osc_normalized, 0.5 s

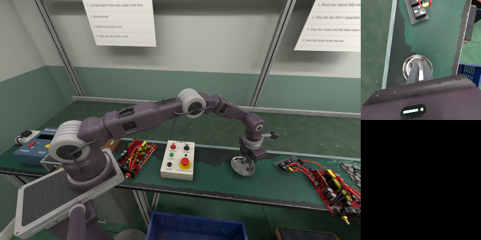R 677 -264 831, 24 -10 -97, -39 -92 0, 13. Camera 164 -392 1400, 49 62 -61, 79 -62 0

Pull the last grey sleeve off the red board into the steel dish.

[-0.380, 0.490, 0.259, 0.004, 0.054, 0.206, 0.77]
